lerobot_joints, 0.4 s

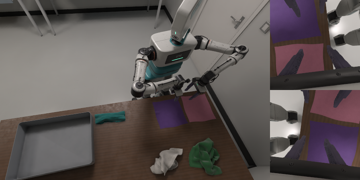R joints 94 34 -95 126 89 -74 11, 339 -49 910, 3 19 -98, 99 -17 0, 63. L joints 107 37 -110 120 101 -64 -22, 363 81 910, -3 -20 -98, -99 17 -1, 80. Torso joints 345. Base. Camera 688 -614 1888, -46 24 -86, 37 93 6
{"right_j1.pos": 94.0, "right_j2.pos": 34.1, "right_j3.pos": -95.4, "right_j4.pos": 125.7, "right_j5.pos": 88.7, "right_j6.pos": -74.4, "right_j7.pos": 11.5, "right_grip.pos": 49, "left_j1.pos": 107.0, "left_j2.pos": 37.4, "left_j3.pos": -110.1, "left_j4.pos": 120.3, "left_j5.pos": 101.1, "left_j6.pos": -64.1, "left_j7.pos": -21.7, "left_grip.pos": 63, "t1.pos": 345.1, "forward.pos": 0.0, "left.pos": 0.0, "turn_left.pos": 0.0}

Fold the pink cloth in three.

{"right_j1.pos": 94.1, "right_j2.pos": 17.6, "right_j3.pos": -96.6, "right_j4.pos": 116.1, "right_j5.pos": 87.9, "right_j6.pos": -77.6, "right_j7.pos": 19.8, "right_grip.pos": 36, "left_j1.pos": 109.7, "left_j2.pos": 50.0, "left_j3.pos": -115.8, "left_j4.pos": 122.7, "left_j5.pos": 98.0, "left_j6.pos": -68.4, "left_j7.pos": -33.1, "left_grip.pos": 35, "t1.pos": 345.2, "forward.pos": 0.0, "left.pos": 0.1, "turn_left.pos": 0.0}
